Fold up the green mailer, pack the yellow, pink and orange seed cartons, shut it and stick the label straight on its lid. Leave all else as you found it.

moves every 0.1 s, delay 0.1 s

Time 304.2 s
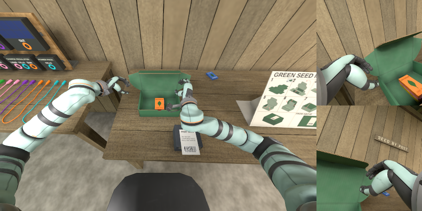C553 R527590343468557576548441565030t512518604i517560605m504561605e598599270 L461594345557578523507524403031t513482605i518439605m503439605e386589262 E500544

R537499505477503518500e518492492 L494496503492472489500
R535500508477503517500e518488495 L495496503492474490500
R531499514480498514500 L493494508493481492500
R527498521485492511500 L490493515495491494500
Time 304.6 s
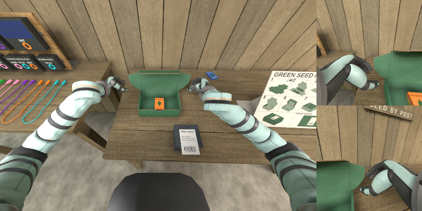C553 R543591345453570554562482576030t512518604i517560605m504561605e606595266 L457593346557572539549508413031t513482605i518439605m503439605e394597264 E500544

R521497530491485506500 L489495526496505497500
R515496538497480502500 L489496537498518499500
R511497542500478500500 L488496543500523500500
R509497540501479500500 L489495541501521499500
